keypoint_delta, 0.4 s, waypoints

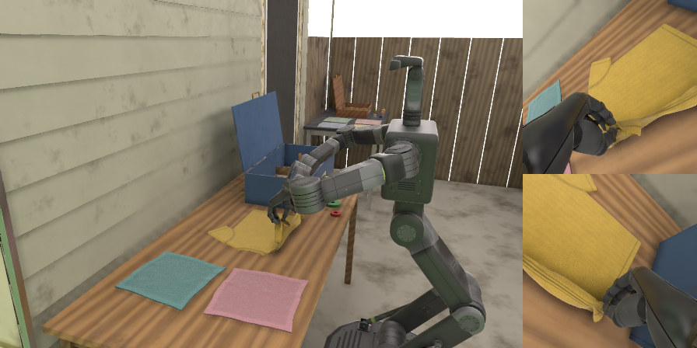R 170 739 1720, 29 95 -11, -89 31 33, 0, tips 15 45 122, 21 57 125, 4 53 124, -12 51 122, -27 53 109. L 88 680 1480, 18 98 -6, 92 -19 -34, 2, tips 16 -46 121, 21 -62 124, 4 -63 124, -12 -61 121, -27 -63 109. Base. Camera 1572, 0 31 95, 100 -1 0

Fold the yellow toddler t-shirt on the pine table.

R476504507520490492514496495t501507498i499492497m500500499r500501500l500501500 L459510516512496495520497492t500498499i500503499m500500500r500499500l500500500 B500500500
